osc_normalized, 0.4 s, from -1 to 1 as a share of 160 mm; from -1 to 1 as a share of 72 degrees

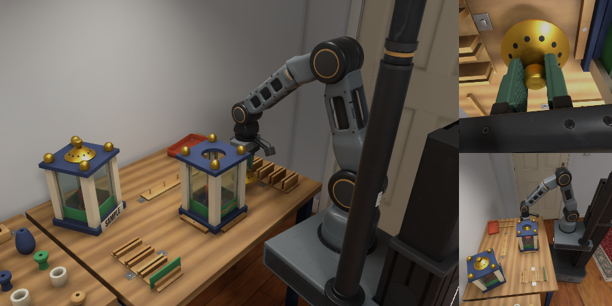R 432 56 875, 0 1 -100, -29 96 1, 22. Base. Camera -392 776 1516, 69 -55 -48, -61 -79 2

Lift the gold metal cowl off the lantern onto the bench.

[-0.003, -0.001, -0.238, 0.000, 0.000, 0.006, 0.99, 0.000, 0.000, 0.000]
